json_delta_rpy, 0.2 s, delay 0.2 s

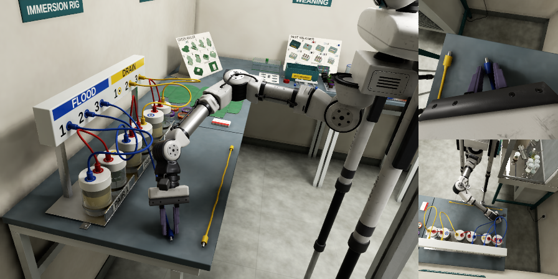R 683 352 18, -25 51 -82, 90 45 1, 23. Camera 484 960 668, 16 -86 -48, -97 -22 8

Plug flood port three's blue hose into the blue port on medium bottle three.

{"arm": {"grip": 0.00}}
